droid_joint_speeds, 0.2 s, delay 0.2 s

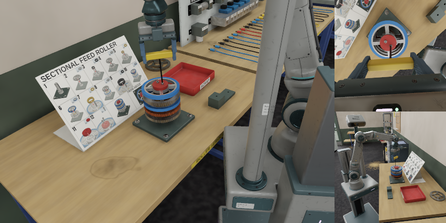R joints -69 13 4 91 -1 77 59, 207 446 282, 0 -1 -100, 23 -97 1, 89. Torso joints 459. Base. Camera -630 281 682, 79 15 -59, 13 -99 -7

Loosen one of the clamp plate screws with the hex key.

[0.24, 0.00, 0.28, 0.00, -0.04, 0.00, -2.03, 0.28, 0.000, 0.000, 0.000, 0.00]
